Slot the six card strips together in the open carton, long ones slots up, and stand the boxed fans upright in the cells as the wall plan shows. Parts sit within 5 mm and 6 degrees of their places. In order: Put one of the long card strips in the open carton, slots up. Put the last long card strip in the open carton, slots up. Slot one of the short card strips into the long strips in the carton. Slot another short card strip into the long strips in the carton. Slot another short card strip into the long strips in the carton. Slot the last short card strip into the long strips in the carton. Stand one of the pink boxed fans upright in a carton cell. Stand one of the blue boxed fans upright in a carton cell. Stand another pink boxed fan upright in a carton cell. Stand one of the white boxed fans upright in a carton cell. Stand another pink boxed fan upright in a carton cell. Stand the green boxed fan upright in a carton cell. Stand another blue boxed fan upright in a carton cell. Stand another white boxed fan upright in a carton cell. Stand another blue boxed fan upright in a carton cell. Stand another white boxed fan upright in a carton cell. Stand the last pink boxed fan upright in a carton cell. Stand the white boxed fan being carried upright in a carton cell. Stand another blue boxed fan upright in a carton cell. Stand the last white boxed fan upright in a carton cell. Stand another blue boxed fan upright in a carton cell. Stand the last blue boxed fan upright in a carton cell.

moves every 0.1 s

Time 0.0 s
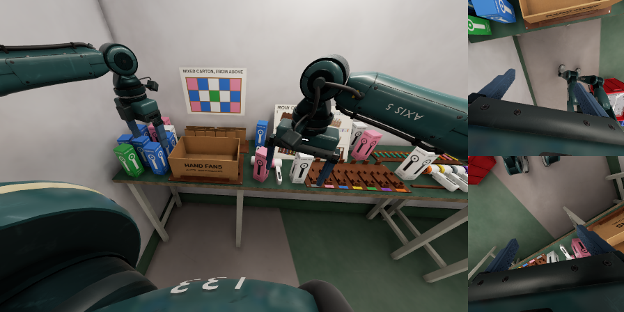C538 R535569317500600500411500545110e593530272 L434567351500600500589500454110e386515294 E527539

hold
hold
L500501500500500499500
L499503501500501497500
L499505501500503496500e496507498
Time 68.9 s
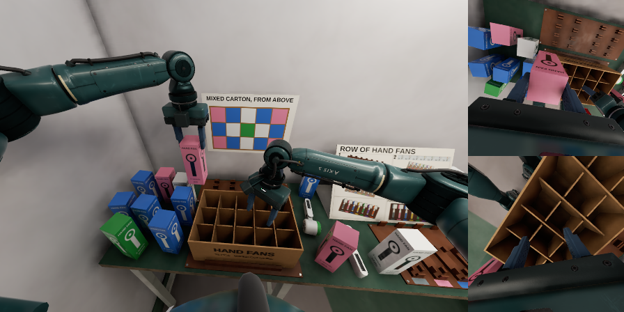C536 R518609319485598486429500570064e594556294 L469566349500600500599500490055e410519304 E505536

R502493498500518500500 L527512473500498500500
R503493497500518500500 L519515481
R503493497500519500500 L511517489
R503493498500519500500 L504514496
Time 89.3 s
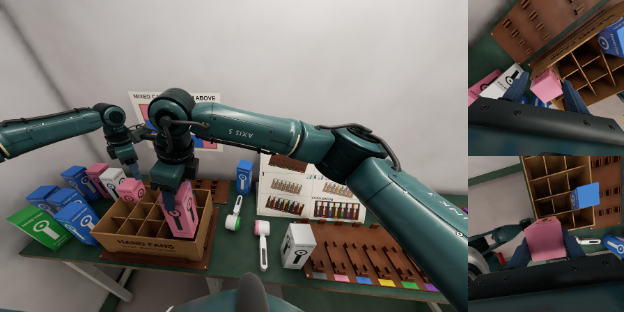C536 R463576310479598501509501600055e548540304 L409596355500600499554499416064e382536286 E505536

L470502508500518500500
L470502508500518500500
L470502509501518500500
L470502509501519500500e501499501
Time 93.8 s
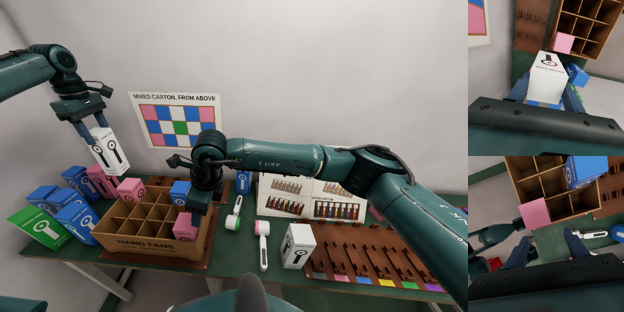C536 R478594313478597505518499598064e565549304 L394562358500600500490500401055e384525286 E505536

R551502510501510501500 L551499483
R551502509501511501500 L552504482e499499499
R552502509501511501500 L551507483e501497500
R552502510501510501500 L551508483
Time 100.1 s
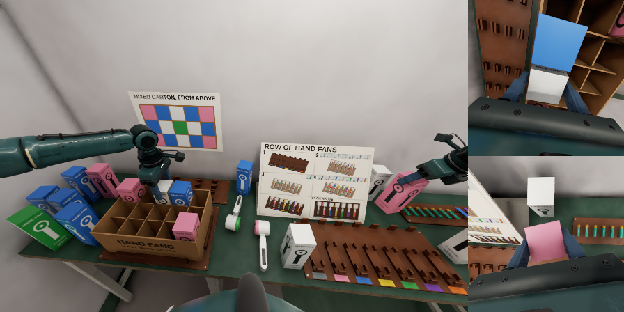C536 R651596347493591541599500516055e629548253 L436607344500600500490500400064e386538291 E505536

R497446500e500482501 L498477499
R493447499e500484503 L495470498
R483451500e499487503 L487473496500497500500
R473456500500499500500e499488500 L478481494500493500500
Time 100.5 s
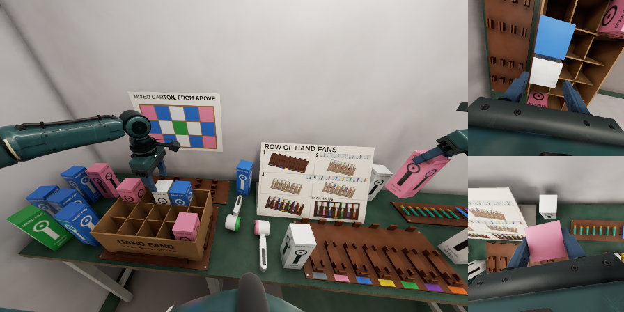C536 R647573346493591541599500516055e629541254 L433596343500600500492500400064e383534288 E505536

R465467500500495500500 L470490492500488500500
R460477499500490500500 L465498490500483500500
R454487499500487500500 L460502489500482500500
R449494499500486500500 L456502488499482500500
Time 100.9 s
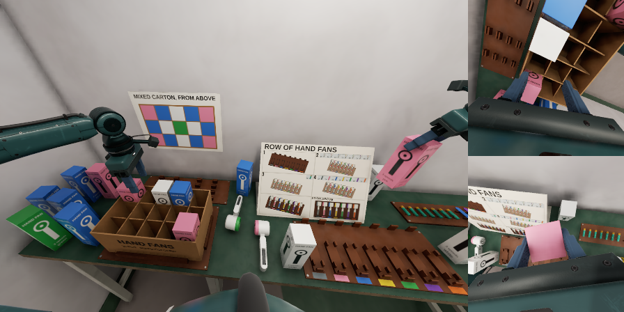C536 R629562346489591540596500528055e629539254 L418594339501600500514500401064e376535277 E505536

R446498499500486501500 L454503487499481500500
R445499499500488501500 L454503487500481500500
R445500498500489500500 L455503487500482500500
R446500498500488500500 L455503488500482501500
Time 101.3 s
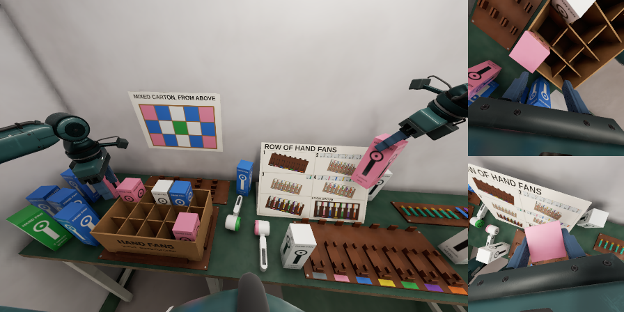C536 R605561345481591537589500546055e628540257 L398595334501600500542499409064e369539264 E505536

R446500499500488501500 L454503488500482501500
R446500499500489501500e493496514 L454503487500482500500
R446500499500489500500e491497518 L454503487499482500500
R445500498500489500500e488499522 L454502487499481500500
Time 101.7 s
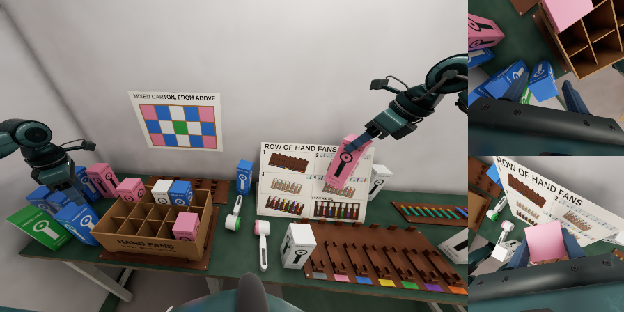C536 R582561345475591533579500561055e625539263 L378596328501600500565499424064e366541255 E505536

R445501499500489500500e486499524 L455502488500481500500
R446499499500489500500e484498525 L455503488500482501500
R446499498500489500500e483497524 L454503487500482501500
R446501498500488500500 L455503487500482500500
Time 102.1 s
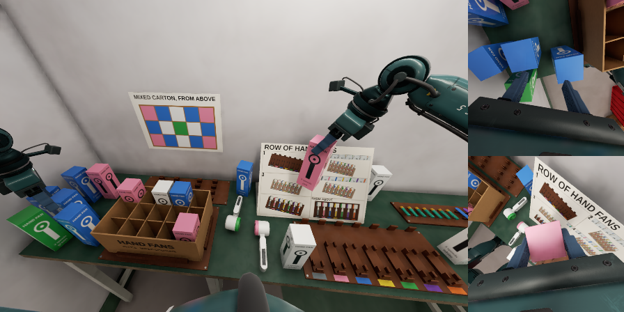C536 R557562344470591528568500573055e618538274 L358598323501600500584499446064e365542249 E505536

R446500499500488500500 L460502490500484500500
R447500499500489501500 L467502491500487501500
R447500498500489501500 L477501494500491501500
R447500498500489500500 L486500496500494500500
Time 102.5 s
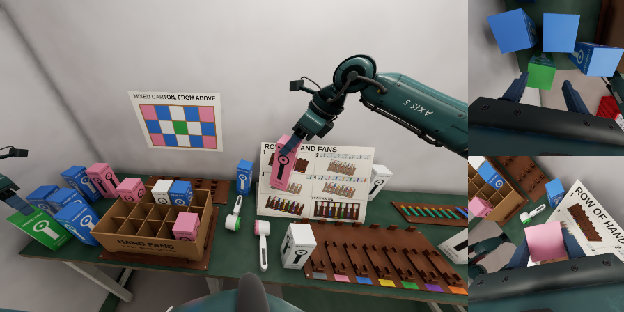C536 R533562343465591522554500584055e607537286 L344598319501600500593499464064e365542248 E505536

R446500498500489500500 L493500498
R446500498500489500500
R446499498501489500500
R446499499501489501500
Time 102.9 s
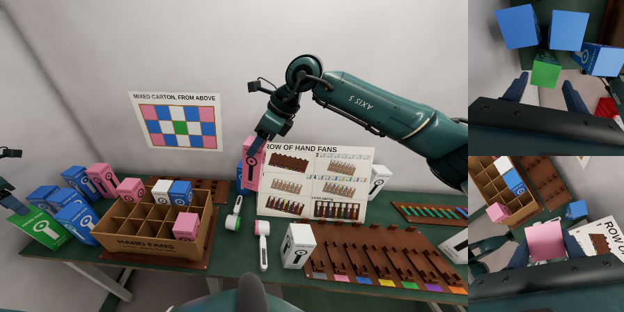C536 R509562342463591516539500592055e591536296 L342598318501600500594499466064e365542248 E505536

R446500499500489501500
R447500498500489500500
R448500498500489500500
R450500498500490500500
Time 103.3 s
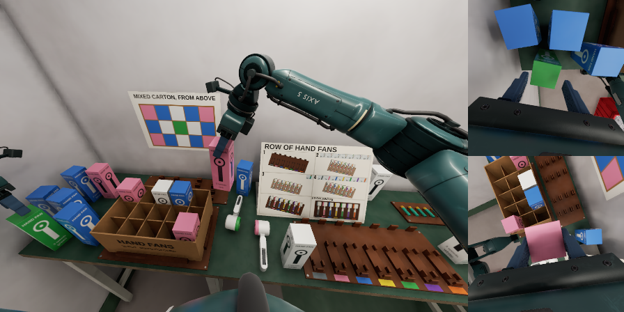C536 R486562342460591509523500597055e571535303 L342598318501600500594499466064e365542248 E505536

R455500498501491500500
R461499498501492501500
R470500499500494501500
R478501499500495500500
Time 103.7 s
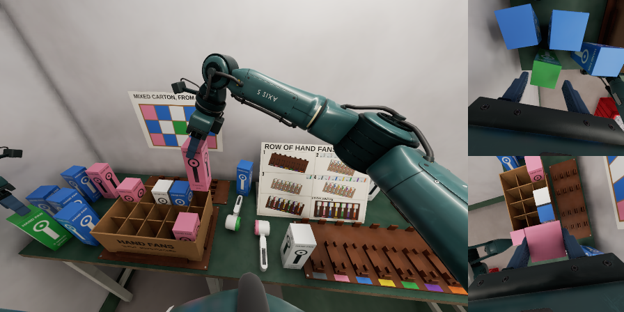C536 R468562341459591504511500599055e555533304 L342598318501600500594499466064e365542248 E505536

R488504500
R497505500
R501504500
hold
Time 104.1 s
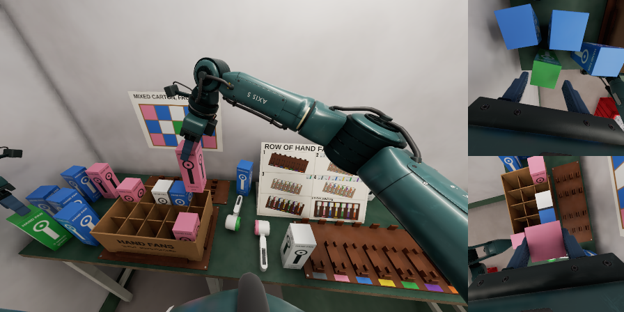C536 R465564341459591503508500600055e551534304 L342598318501600500594499466064e365542248 E505536

hold
hold
R500505500 L500506500
R500511500 L500513500
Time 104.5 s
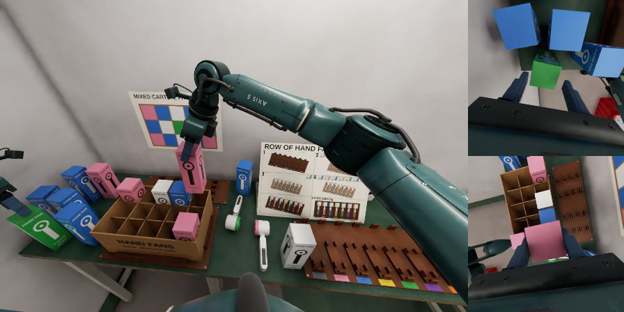C536 R465566341459591503508500600055e552534304 L342600319501600500594499466064e365542248 E505536

R500519501 L500521501
R501523501 L499525501500500501496
R501520501 L499522500
R501514500 L500515500
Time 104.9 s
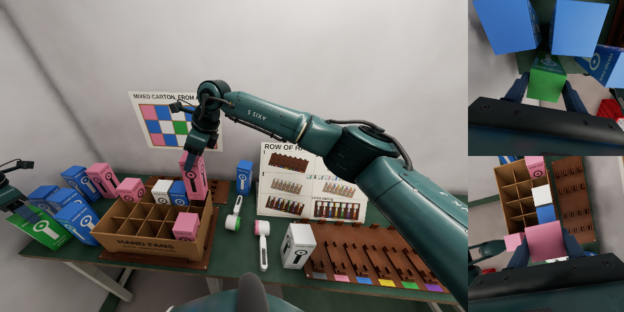C536 R466575341459591503508500600055e553539305 L342610319501600500594499466060e365542249 E505536

R500509500 L500507500500500500496
R500508500
R501510500 L500500500500500500496
R501513501
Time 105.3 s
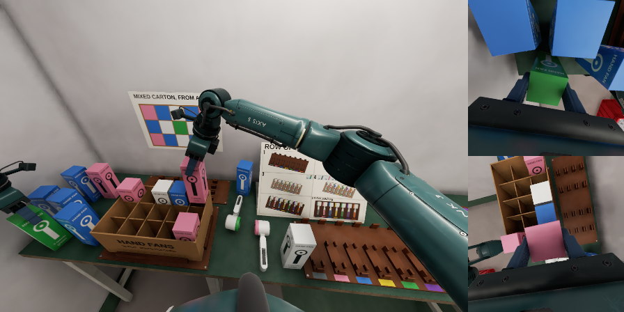C536 R466579341459591503508500600055e554542305 L342611319501600499594499466056e366543249 E505536

R501516501
R501518501
R501522500 L500500500501500500496
R500527500
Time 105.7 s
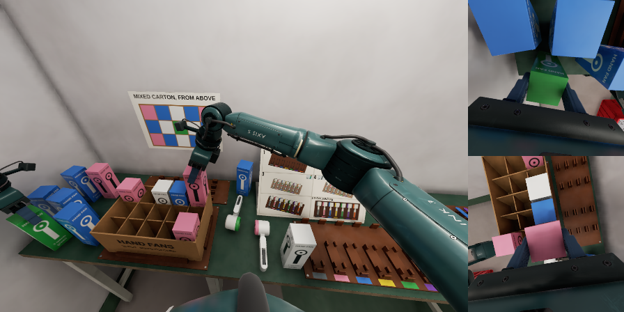C536 R466588342459591503508500600055e554546305 L342611319501600500594499466055e365543249 E505536

R500533500
R500535500 L500500501500500500500
R500534500
R500528499 L500500500
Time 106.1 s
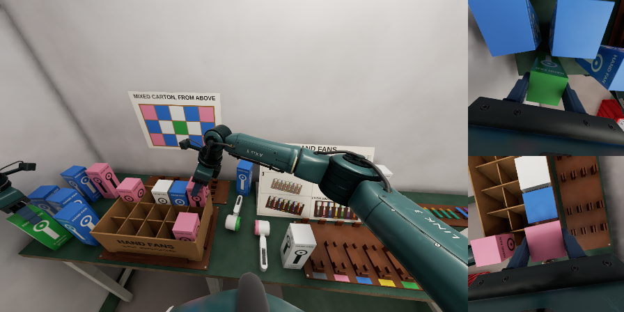C536 R466603341459591503508500600055e554554304 L342611319501600500594499466055e366543249 E505536

R500520499
R500512500
R500507500
R500503500
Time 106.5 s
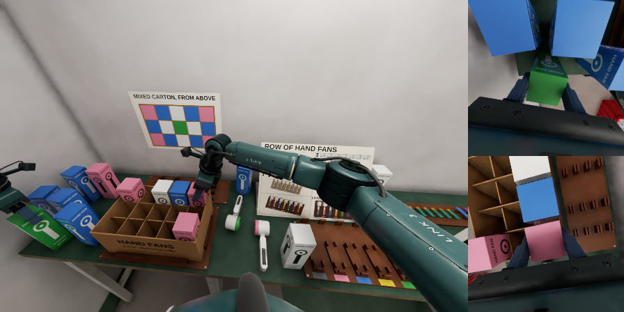C536 R466608341459591503508500600055e554557303 L342611319501600500594499466055e365543249 E505536

R500501500
hold
hold
R500501500500501500510 L500494500
R500501500500501500509 L500486501
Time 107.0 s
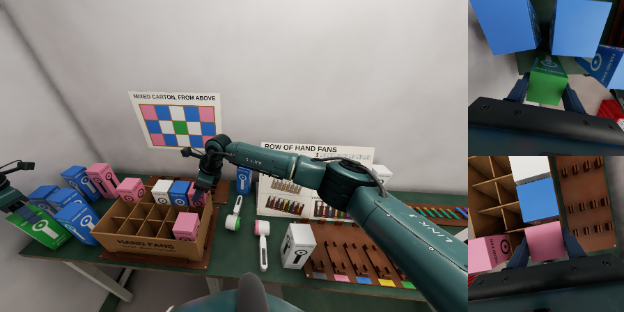C536 R466608341459591504509500600061e554557303 L342609319501600500594499466055e366543249 E505536

L500474501
R500499500 L500463500
R500494500 L501453500
R500487500 L502448500
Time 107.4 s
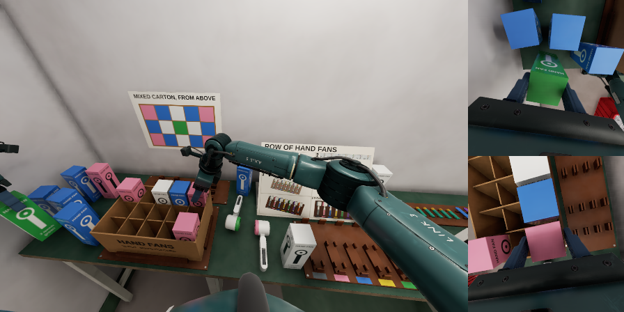C536 R466607341459591504509500600064e554557303 L342592319501600500594500466055e365542248 E505536

R501477500 L505447501
R504469500 L511448501
R513471498500502500500 L522453502500499500500
R525480496500505500500 L533459504
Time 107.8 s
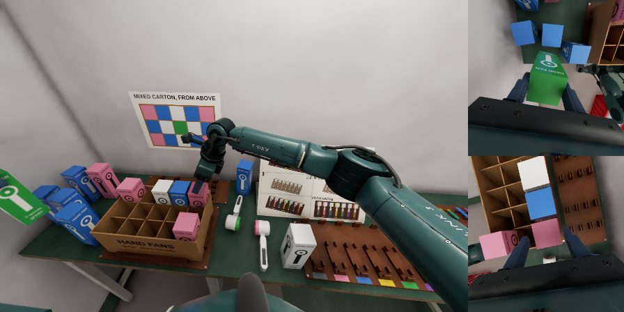C536 R470595341459591505511500599064e558551304 L349570319500600500594500467055e366540250 E505536

R539490494500507500500 L543470505500497500500
R548498493500509500500 L549481506499495500500
R552501492500510500500 L552489506499495500500e502495506
R554502491499510500500 L554495506500495499500e502494507
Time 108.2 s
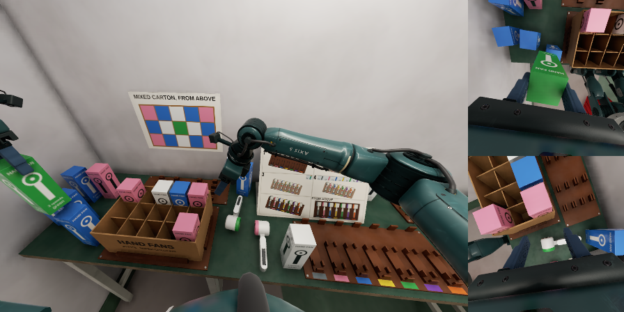C536 R491594338460591511525499597064e578551301 L370563321499600499596501473055e366539253 E505536

R555502491499510500500 L555497506500496499500e503494509
R554502492500510500500 L555497506500496499500e504493513
R554502492500510500500 L555497506500496499500e505492515
R554502491499510500500 L555497506500496500500e507490520
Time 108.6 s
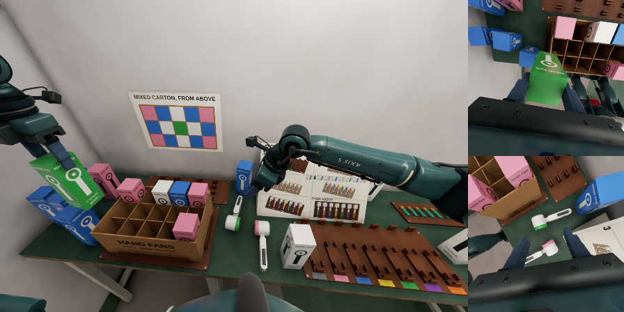C536 R515595334462591517540500592064e600551291 L394561324499600499598501479055e368535259 E505536

R554501491499510499500 L555496506500496500500e509488523
R554501492500511499500 L554496506500496499500
R554502492500511500500 L554497506500496499500
R554501492500510500500 L554498507500496500500
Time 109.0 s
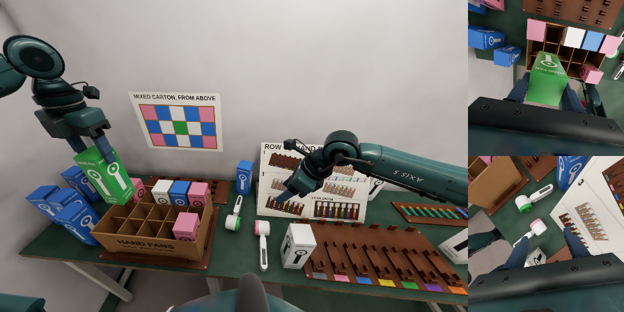C536 R539595330465591523555500584064e617550275 L418560326499600499599501485055e373529270 E505536

R554501492500510500500 L551501506500496500500
R555502491499510500500 L545507505500496499500
R554502491499510500500 L530519503500497499500e510498515
R554501492500510499500 L515529502e503504506
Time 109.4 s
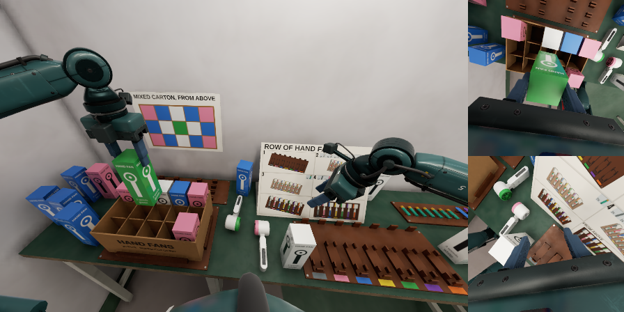C536 R563596326469591528567500574064e628549256 L434565328499600499600501490055e379527280 E505536

R554501491500510499500 L505529501e499507501
R554501491500510500500 L501524500
R554501492500510500500 L500516500
R555502492500511500500 L500510500
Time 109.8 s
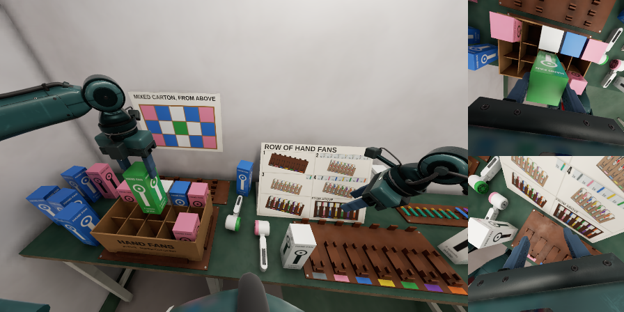C536 R587597323474591532578500563064e633545239 L435575328499600499600501490055e379530281 E505536

R554501492500511500500 L499504500
R554501491500510500500
R555501491500510499500
R555502491500510499500
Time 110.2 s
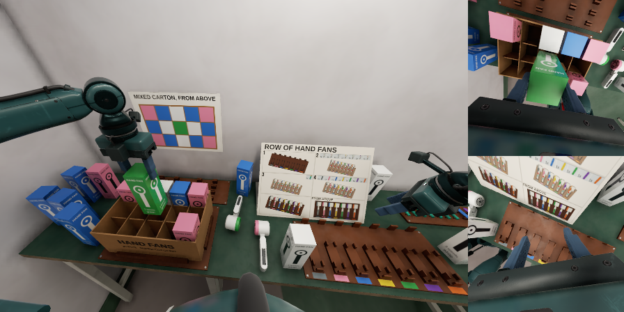C536 R611597319480591536587500550064e634542226 L435576328499600499600500490055e379530281 E505536

R555502491500510500500
R554501492500511500500
R554501492500511500500
R555501491500510500500
